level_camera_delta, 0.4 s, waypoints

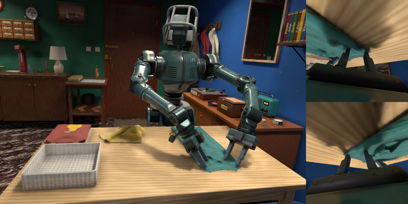R 226 409 725, 54 82 -21, 35 1 94, 42. L 347 408 747, -44 82 -36, 64 1 -77, 42. Base. Camera 1229, 1 23 97, 100 -5 0

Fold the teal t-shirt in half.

R502503500 L499503499500500500500 B500500500
